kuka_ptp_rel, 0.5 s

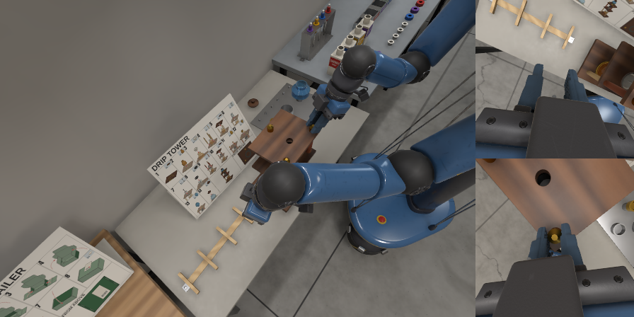R joints -39 30 99 -4 -105 8, 533 134 328, 35 20 -91, 49 -87 0, 20. L joints 23 47 75 13 -105 -33, 686 424 363, 33 -9 -94, -26 -97 0, 33. Torso joints 724. Base. Camera 611 629 988, 18 -47 -86, -98 -15 -12

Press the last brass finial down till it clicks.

R: PTP_REL {A1 0.07, A2 -0.32, A3 -0.56, A4 0.06, A5 0.88, A6 0.03}
R: GRIP(33.5)
L: PTP_REL {A1 0.00, A2 0.12, A3 -0.34, A4 -0.01, A5 0.17, A6 -0.04}
